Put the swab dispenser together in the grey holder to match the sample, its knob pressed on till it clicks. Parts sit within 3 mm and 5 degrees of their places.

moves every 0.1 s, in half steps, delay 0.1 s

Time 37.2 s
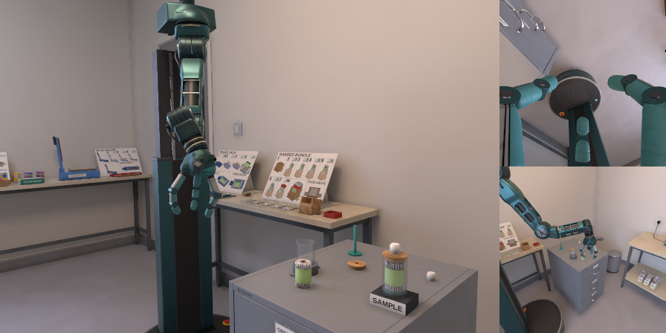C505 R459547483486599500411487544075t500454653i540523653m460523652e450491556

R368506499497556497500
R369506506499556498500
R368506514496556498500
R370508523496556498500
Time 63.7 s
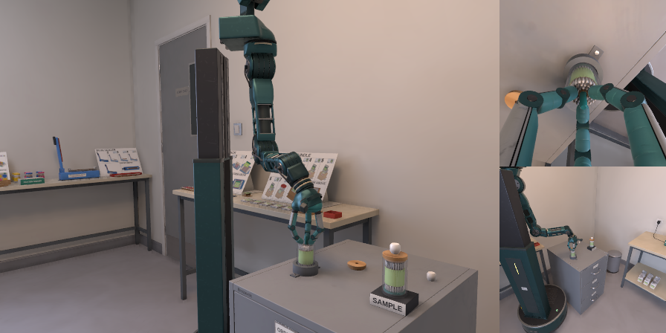C505 R544579519498600503430496571019t500483652i515509652m484509652e516515593

R506456499500498500500t500480500i513508500m483510500
R539460493500488500500t500477499i516509500m483510500
R578480487498478499500t500483500i516509501m484509500
R603504491498474499500t500487500i515509500m487508500
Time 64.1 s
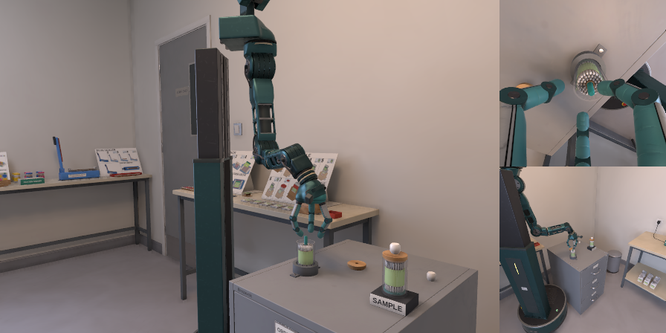C505 R549572518498600502426497567057t500461652i529517652m468519652e517515592

R608522501498474499500m493504500
R604536515500474497500t500497500
R598542526498474496500
R587552535498476496500
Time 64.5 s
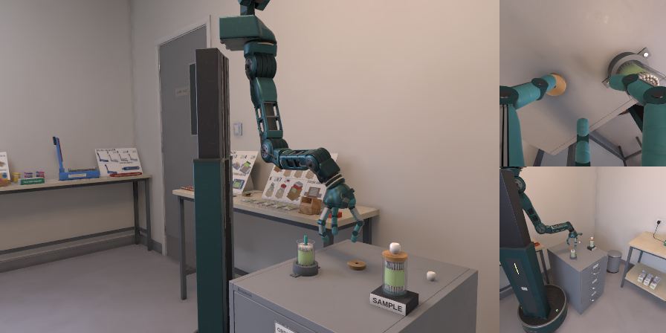C505 R571578519498600501414498552079t500452652i541524652m459524652e524513585

R578558538498478496500
R553558530500484497500
R527546517500492497500
R509528508
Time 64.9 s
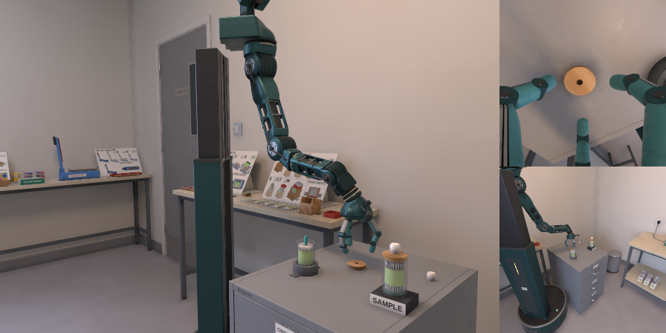C505 R585589526499600500408499539079t500452652i542524652m459524652e531510582

hold
hold
hold
R501524498t500503500i498499500m502499500
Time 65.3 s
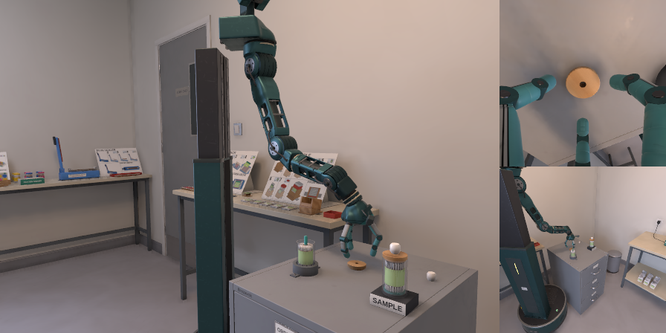C505 R586591526500600500408500539079t500452652i542524652m459524652e532510582

R504546495t500505500i496498500m504498500
R503546497
R500534497i497498500m503498500
R500522500t500507499i491495499m509495499
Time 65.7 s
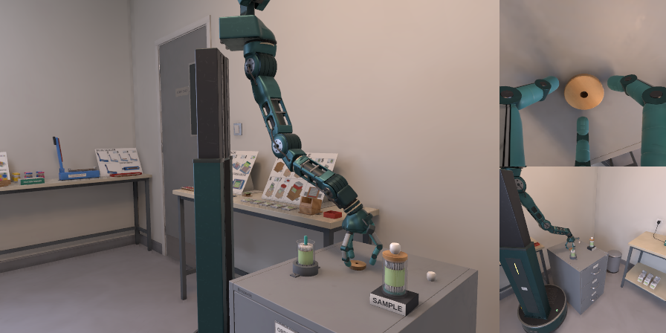C505 R586599526500600501408499539071t500456652i539522652m462522652e535508578

R499514502t500502500i498499500m502499500
R500506500t500499500m499501500
Ri503502501
hold
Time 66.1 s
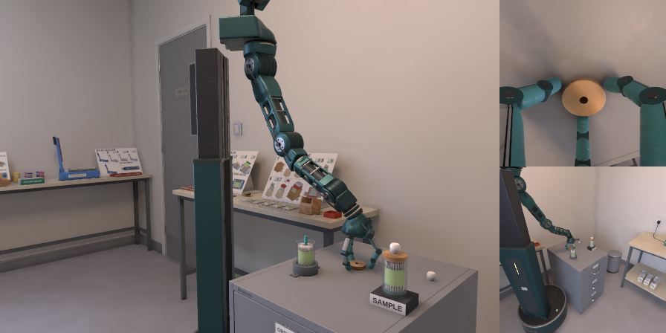C505 R586602526500600500408500539066t500458652i535520652m464521652e537506575

hold
Rt500502500i497499500m502499500
Rt500504500i495497500m504498500
Rt500504500
Rt500504500i495497500m504498500
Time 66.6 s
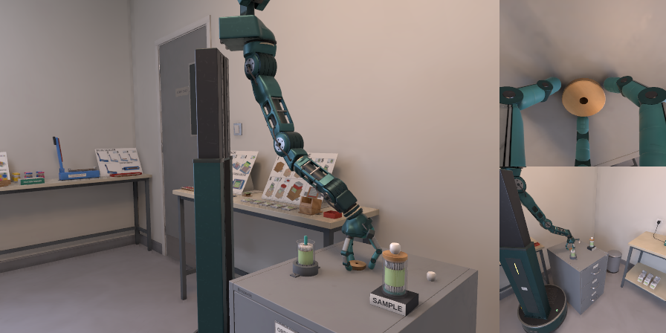C505 R586602525500600500408500539063t500460652i534520653m465520652e537506575

Rt500504500i495497500m504498500
Rt500504500i495497500m504498500
Rt500504500i495497500m504498500
Rt500500501i499499499m501500500
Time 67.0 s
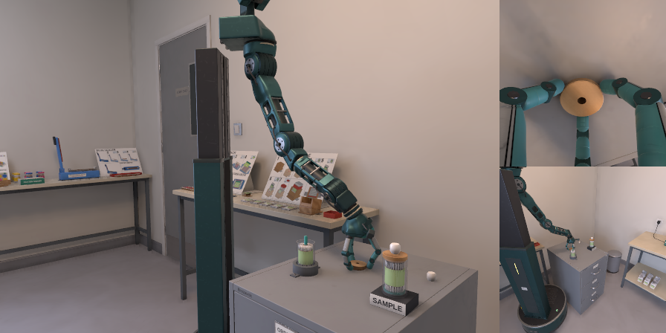C505 R586602525500600500408500539054t500464652i530517653m469518653e537506575

Rt500504499i493496498m506497498
Rt500508497i488493495m511493496
Rt500512496i485491494m514492495
Ri486492495
Rt500510497
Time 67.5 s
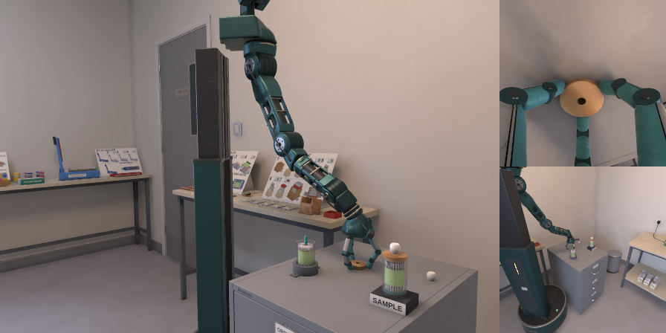C505 R586602526500600500408500539051t500465652i528516652m470517652e537506575

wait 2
R500478500
R498452499
R486426499500504500500
R473410498500508500500
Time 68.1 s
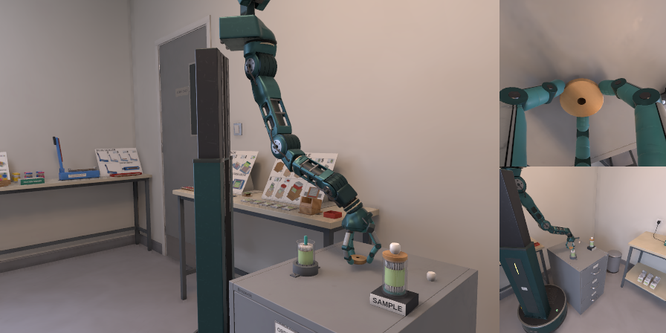C505 R586595525500600500408500539051t500465652i528516652m470517652e534508579

R455408494500512500500
R444416490502516501500
R432426488502518501500
R425434487502520501500
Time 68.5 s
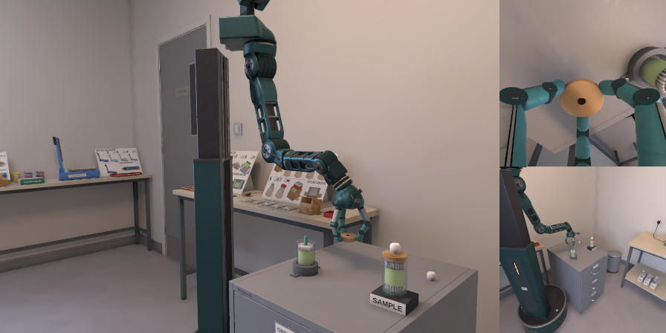C505 R576577524501600500412500548051t500465652i528516652m470517652e526513587

R416444488502522501500
R411450486502524501500
R406460485500524503500
R406468485500524503500
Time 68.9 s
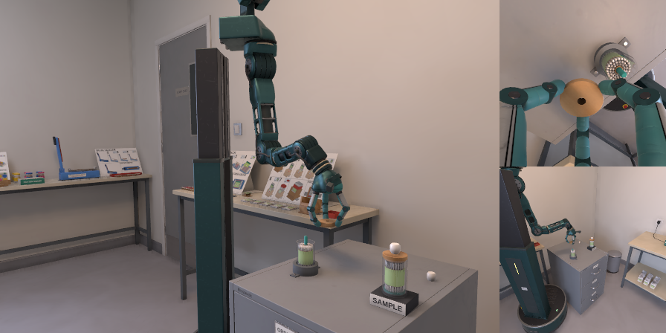C505 R558565521501600500421501561051t500465652i528516652m470517652e519515592

R423482486502520501500
R448494491502514501500
R473500496499508502500
hold
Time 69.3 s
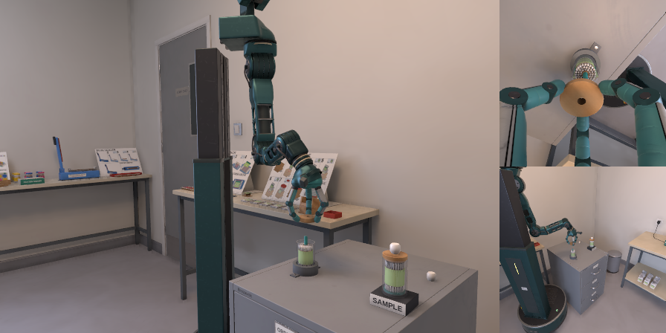C505 R544562519500600500430500571051t500465652i528516652m470517652e516515594

hold
R501500498
R501506498
R498532499
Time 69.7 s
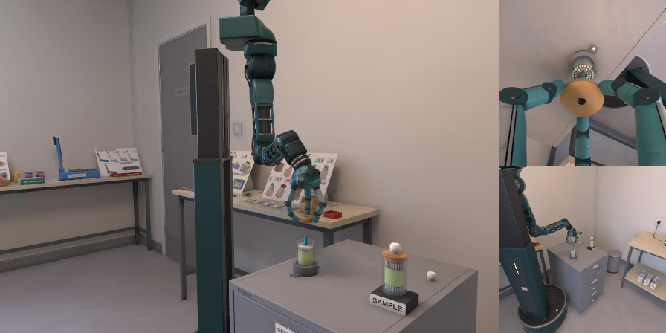C505 R544562519500600500430500571051t500465652i528516652m470517652e516515595

R499556502503500500500
R497554503
R499536502
R499524502
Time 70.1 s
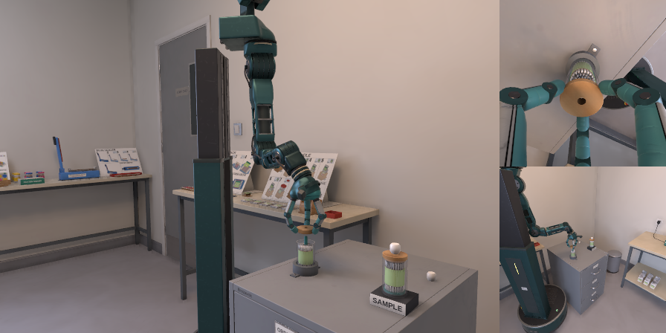C505 R543571519500600501430499571051t500465652i528516652m470517652e516515595

R500518500
R500520500498500499500
R500524500
R499520502
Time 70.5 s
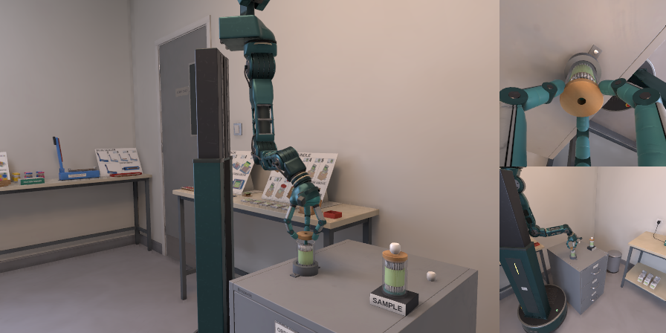C505 R543576519500600501430500571051t500465652i528516652m470517652e516515595

R500514500
R500512500
R500510500
R500506500
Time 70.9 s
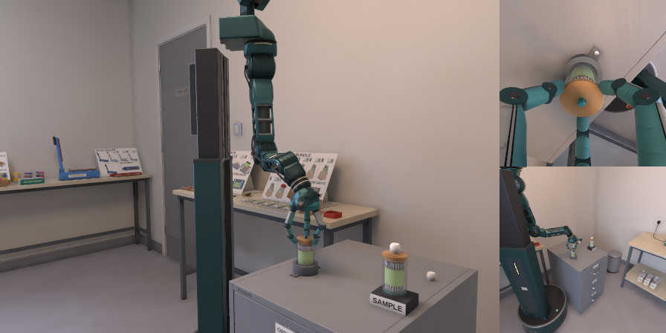C505 R543579519500600501430500571051t500465652i528516652m470517652e516515595

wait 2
Rt500505499i493496498m507496498
R500500500t500500501i499500500m501500500
Rt500499500i501500500m499500500
Rt500499500i501501500m499501500
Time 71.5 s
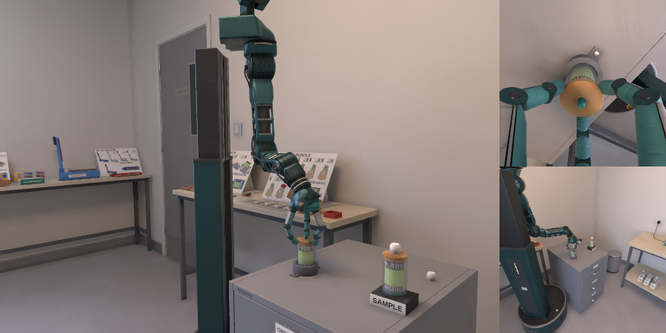C505 R543579519500600500430500571052t500465652i528516652m469518652e516515595

Rt500498499i502501500m498501500
Rt500497500i502501500m498501500
Rt500494500i507504500m495503500
Rt500496500m496502500
hold
R500496500i502501500
